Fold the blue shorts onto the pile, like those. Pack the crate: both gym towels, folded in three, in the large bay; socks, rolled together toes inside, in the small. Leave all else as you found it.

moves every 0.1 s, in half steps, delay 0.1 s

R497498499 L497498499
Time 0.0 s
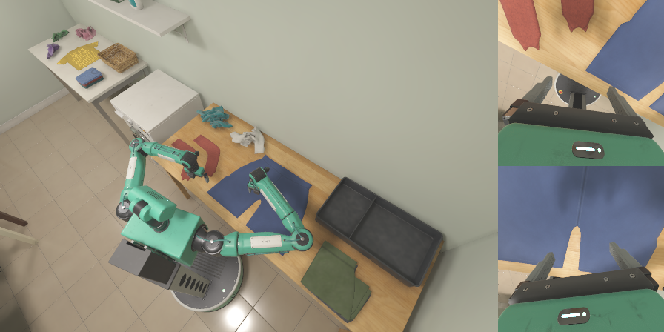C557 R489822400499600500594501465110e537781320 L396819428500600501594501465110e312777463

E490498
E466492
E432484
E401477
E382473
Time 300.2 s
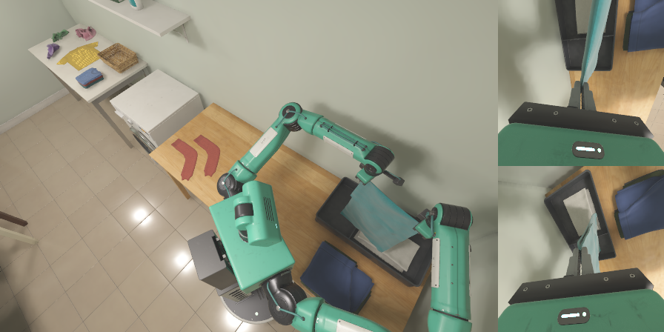C557 R641728317519596519421526445004e597696222 L606728368518596519420526446004e530689424

R537502472502492498500 L522502462502490496500
R535502474500490498500 L522504462500492496500
R537502476498490496500e502506498 L522504462498492496500
R535504476498490496500 L520504464498490496500
R533504476498492496500 L520504464500490496500
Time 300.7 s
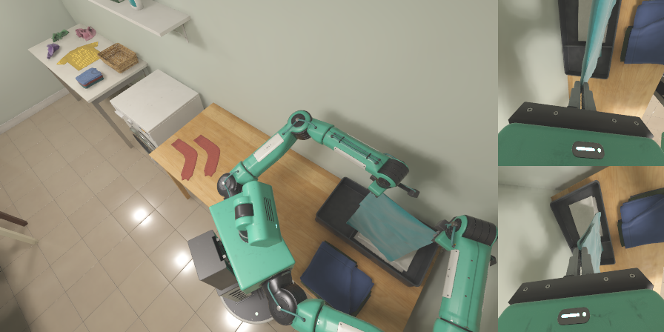C557 R653729309519596521426528439004e598700219 L613729357519596521426528439004e538689412

R535504476498492496500 L520504462500492496500e521500454
R535504476500490496500 L520504462498492496500
R535502474500490496500 L520502462498490496500
R535502476498492496500 L520502464498490496500
R535504478498492496500 L520504464498492496500
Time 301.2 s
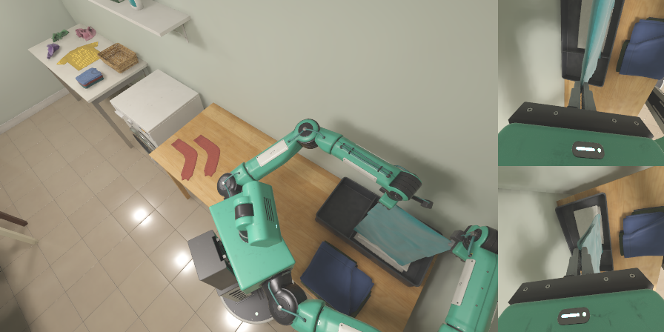C557 R664731302520595523432530433004e598703217 L620731346519595523432530433004e543690401

R535504478498490496500 L522504462498492496500
R533504478500490496500 L520506464500492496500
R518516486 L510516479500494496500
R502528496 L499528494e507510493
R496532504500500498500 L496532504500498498500
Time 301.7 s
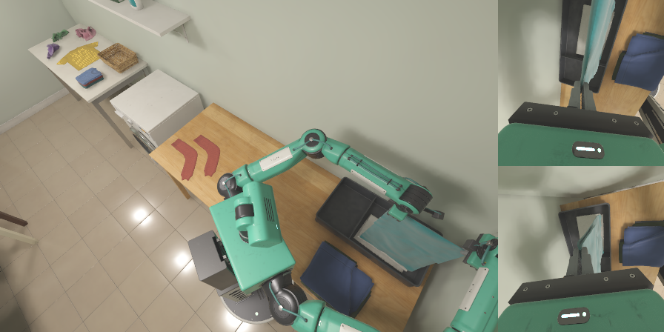C557 R672735297520595524437531429004e599706217 L625735337521595523437531429004e548692390

R494532503e501510494 L493534505502500498500
R496532500502498498500 L496534502502500498500
R496534500 L496536500
R496536500502500498500 L496534500500498498500
R496534502 L496534502
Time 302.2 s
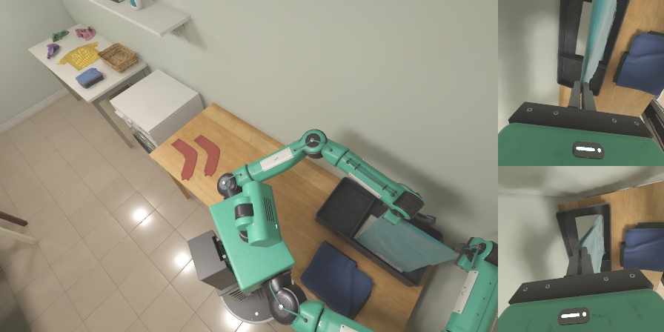C557 R672745297521595525438533429004e599709214 L625745338521594525437533429004e549695392

R494532501500500498500 L496532504502500498500
R496528502 L496530502502500498500
R496516502500498498500 L496518500
hold
L496498502
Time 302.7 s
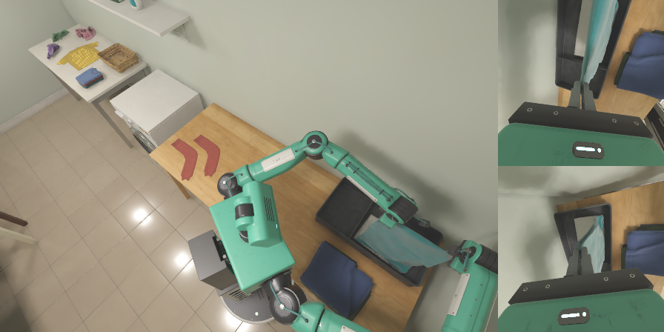C557 R672752297522594525438534429004e599713212 L625752338522594526438534430004e550699393

hold
hold
hold
L496498504500498498500
hold
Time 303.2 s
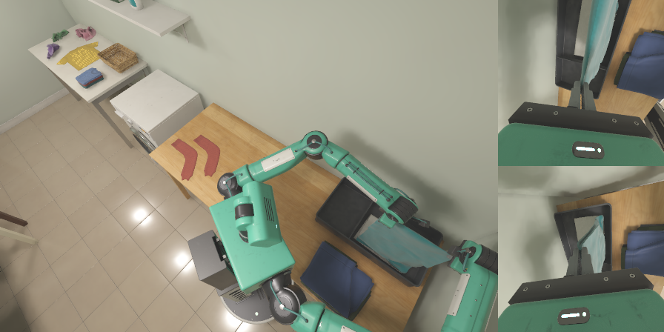C557 R672752297522594525438534429004e599713212 L625752338522594526438534429004e550699393

R496496504 L496496504
hold
hold
hold
R498498500
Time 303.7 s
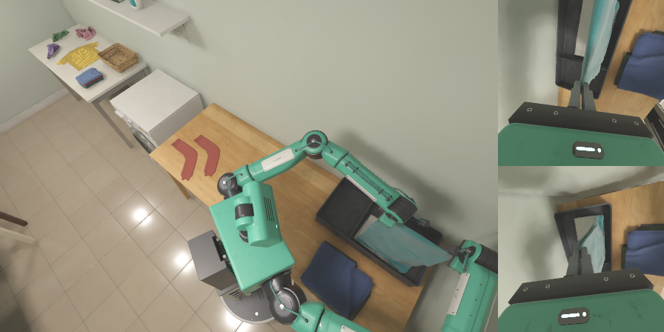C557 R672752297522594525438534429004e599713212 L625752338523594526438534429004e550699394

hold
hold
hold
hold
hold
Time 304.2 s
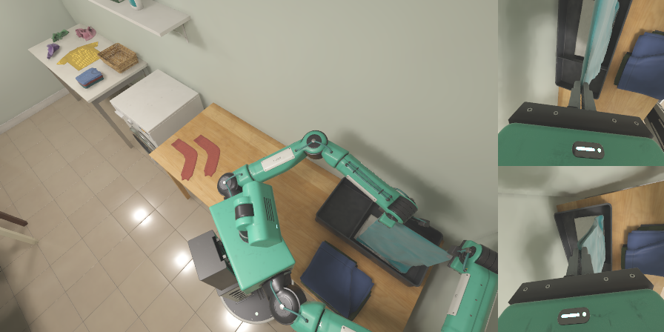C557 R672752297522594525438534429004e599713212 L625752338523594526438534429004e550699394

hold
hold
hold
hold
hold
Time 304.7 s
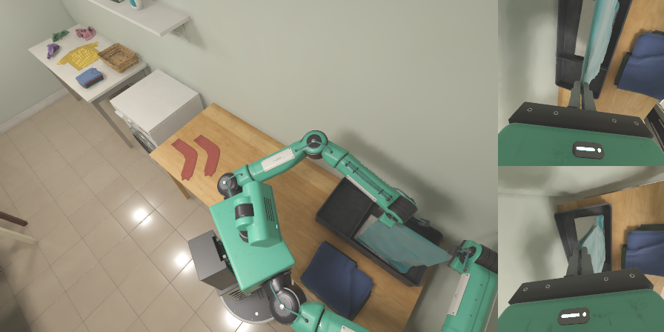C557 R672752297522594525438534429004e599713212 L625752338523594526438534429004e550699394

hold
hold
R498498504502500498500 L500498504
R506502515 L509504513502500498500
R517508524502500496500 L517510524504500496500e502506498
R523512531505500494500 L523512531505500494500e502506500
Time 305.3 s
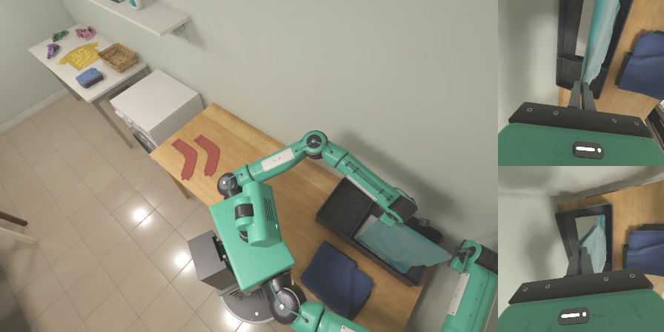C557 R673753298523594526438535429004e600713213 L626753339523594526438535430004e551699394

R523512531505500494500 L522510533505500494500e504510500
R521510531505498494500 L521510531505498494500e506512501
R521510529505500494500 L521510529505498494500e506512499
R521510529505500494500 L523510529505500494500
R521512529505500494500 L523512529505500494500
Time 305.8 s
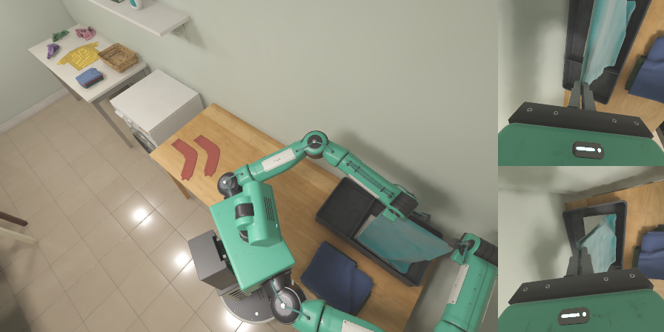C557 R680756306526592530440540431004e603715220 L633756347526592530440540431004e551701395

R521516529505500494500 L519516528504500496500
R519520526504500496500 L517522528504500496500
R517522524504500496500 L517522526504500496500
R517522524505500494500 L517522524505500494500
R517524524505500494500 L518522522
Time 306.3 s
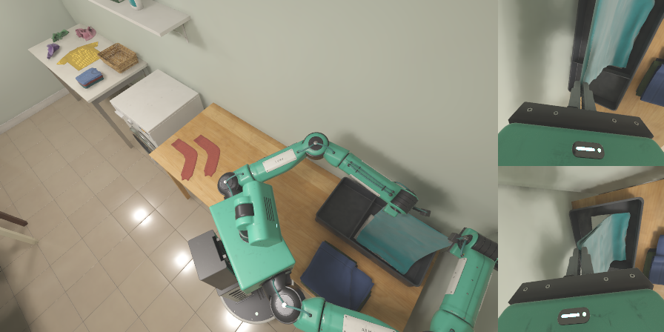C557 R686762314529590533441544432004e607718226 L639762355529590534441544432004e552705396

R515522524504500496500 L517522524502500496500
R515522526504500496500 L517524526505500494500
R517522526505500494500 L517524526e507516495
R517522524 L517522524504500496500
R517522524503500494500 L517522524504500496500
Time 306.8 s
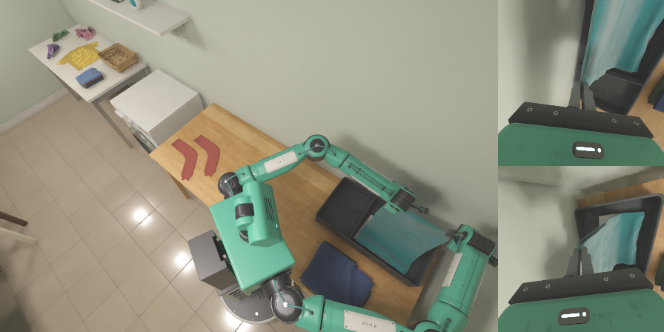C557 R692769320532588536442548434004e609722232 L645769361531588536442548434004e553709397

R517524524505500494500 L517526524505500494500
R517528524505500494500 L517528526505500494500
R517530524505500494500 L515528524505500494500
R515530524504500496500 L517528524505500494500
R515528524504500496500 L517530526505500494500
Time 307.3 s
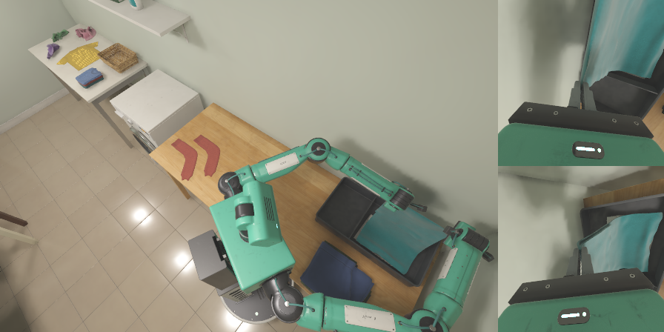C557 R698777327535585539444552436004e611727239 L651777368534585539444552436004e555714397

R517530524505500494500e506520537 L517530526505500494500
R517530526505500494500 L515530524504500496500e508524487
R517530524505500494500 L515530524504500496500
R515528524505500494500 L517526524505500494500
R516530522505500494500 L517532524505500494500
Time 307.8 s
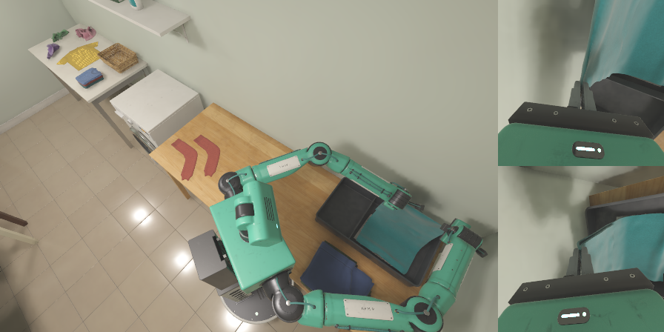C557 R704786334537583542446556438004e613733248 L657786374537583543446556438004e556720396

R515534524507500495500 L517534524507500495500
R516536522507500493500 L516536522507500493500
R514536522507500493500 L514536522507500493500
R514536522509500493500 L513536524507500493500
R514536522509500493500 L516536522509500493500
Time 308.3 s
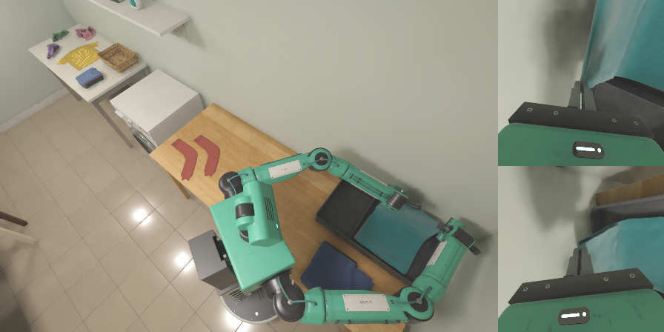C557 R709796340541579547448562441004e613741255 L662796381541578547448562441004e558728394

R512536519507500493500 L514534522509500493500
R507520513505500494500 L507520513505500494500
hold
hold
hold
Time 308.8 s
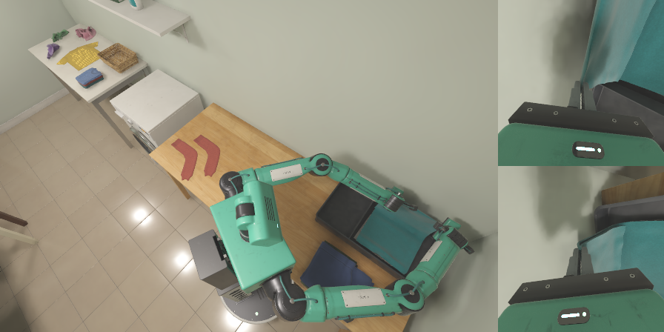C557 R713804344544575550451567444004e613748261 L666804385544574550451567444004e559735392

hold
hold
hold
hold
hold
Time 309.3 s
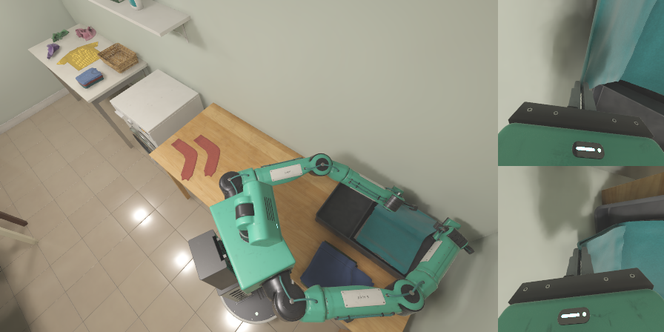C557 R712804344544575550451567444004e613748261 L666804385544574550451567444004e559735392

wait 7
R494498499 L496498500
R491506495 L493506495
R485514490 L487516490
R483518488500500500500 L483520488500500500500e501512492
R483516486 L483520488e503510488
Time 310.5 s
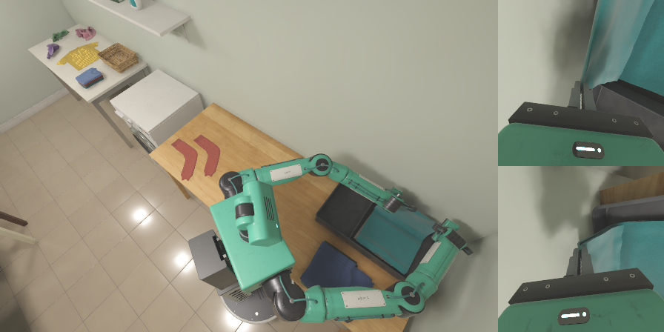C557 R711806343544575550451567444004e613748259 L665806383544574550451567444004e559735392

R483516488498500500500 L485518486498500500500
R483516486 L483516486498500502500
R480510482498500502500 L478512483498500502500
R474502477498500504500 L474504479498500502500
R472496477498500504500 L474498477496500504500
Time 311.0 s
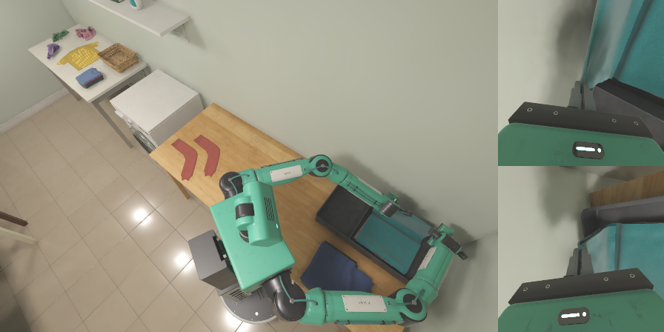C557 R708811338543576549450565443004e613749253 L661811379543576549450565443004e559736392

R473498475496500504500 L475498475496500504500
R473500475496500504500 L475500475496500504500
R472500477496500504500 L475502475496500504500
R475498475496500504500 L474502477496500504500
R474498477496500504500 L473502475496500504500e503500494
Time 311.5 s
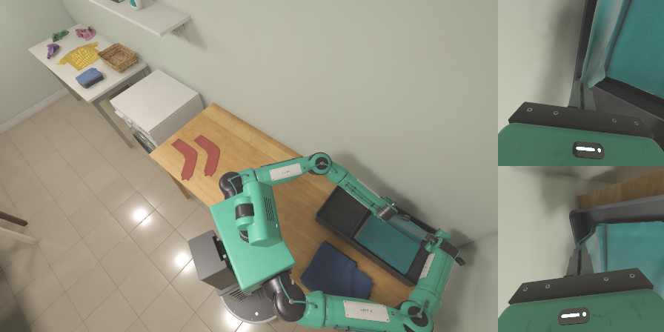C557 R701812331540579546448561440004e612746244 L655812372540579546448561440004e558734393

R474504477 L474504477496500504500e503500492
R474510477496500502500 L474510477496500504500
R474512477496500504500 L474514477496500504500
R476510477496500504500 L476512477496500504500
R476512477 L476512477496500504500
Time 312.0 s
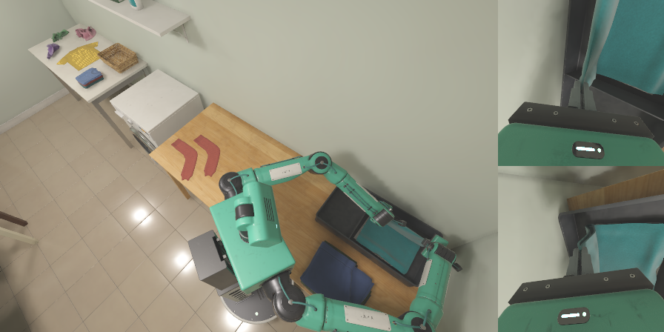C557 R695814325538582543446557438004e611744236 L649814365538582543446557438004e558733394

R476510477498500504500 L476512477496500504500
R476510477495500506500e497494492 L476512477496500504500
R476512479e499494494 L474514477496500504500
R478514479496500502500e497506490 L476516481498500504500
R478520481496500504500e497514492 L480520482498500504500
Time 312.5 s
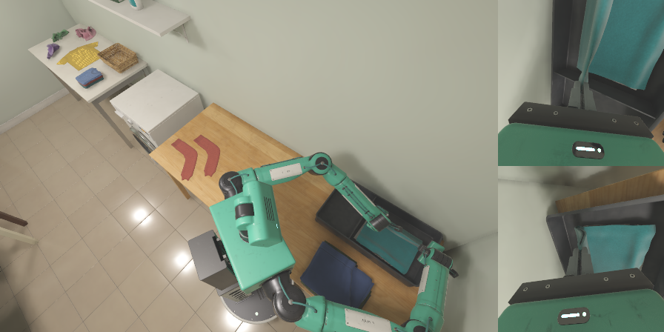C557 R690818318535584541444554437004e610742230 L643818359535585540444553436004e559734393

R480520484e499512494 L482520482496500504500
R480520482496500504500e497508494 L482520484
R480518482e497506494 L480520484498500502500
R480518484498500502500 L480520482496500502500
R480522482496500502500 L480522484496500504500
